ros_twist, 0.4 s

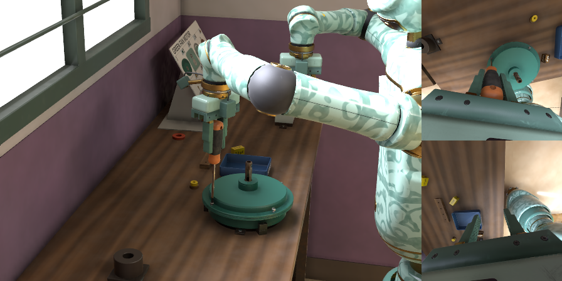R 381 -310 191, 0 0 -100, -99 -17 0, 52. L 532 114 202, 2 2 -100, -50 -86 -3, 32. Base. Camera 243 1558 801, 19 -91 -37, -98 -21 1

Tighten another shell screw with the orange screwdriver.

right_twist: {linear: {x: 0.000, y: 0.000, z: 0.000}, angular: {x: 0.00, y: 0.00, z: 0.00}}
right_gripper: {position: 0.052}
left_twist: {linear: {x: -0.003, y: 0.003, z: -0.002}, angular: {x: 0.03, y: 0.04, z: -2.24}}
left_gripper: {position: 0.023}
cmd_vel: {linear: {x: 0.000, y: 0.000}, angular: {z: 0.000}}
